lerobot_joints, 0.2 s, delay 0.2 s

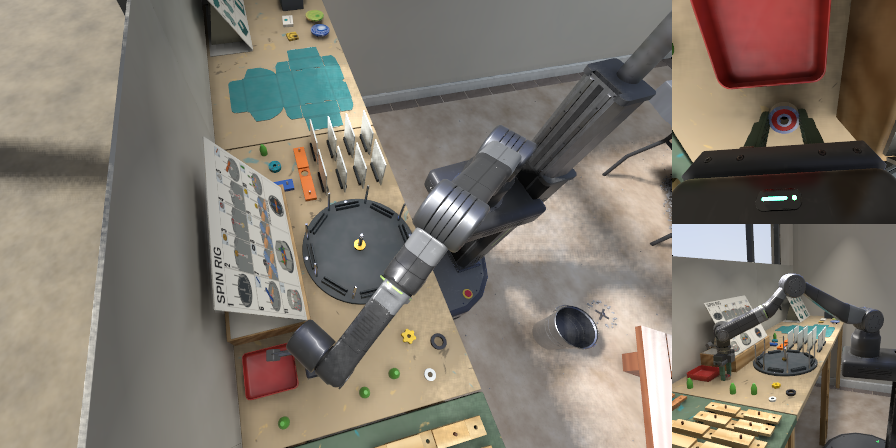R joints -31 72 41 0 66 35, 700 305 14, 0 0 -100, -8 -100 0, 40. Torso joints 522. Base. Camera 692 405 917, -17 -45 -88, -95 31 2
{"j1.pos": -30.7, "j2.pos": 72.4, "j3.pos": 41.5, "j4.pos": -0.1, "j5.pos": 66.1, "j6.pos": 35.3, "grip.pos": 36, "t1.pos": 521.9, "forward.pos": 0.0, "left.pos": 0.0, "turn_left.pos": 0.0}

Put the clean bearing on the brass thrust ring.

{"j1.pos": -30.7, "j2.pos": 70.6, "j3.pos": 42.1, "j4.pos": -0.1, "j5.pos": 67.3, "j6.pos": 35.2, "grip.pos": 28, "t1.pos": 522.0, "forward.pos": 0.0, "left.pos": -0.1, "turn_left.pos": 0.0}
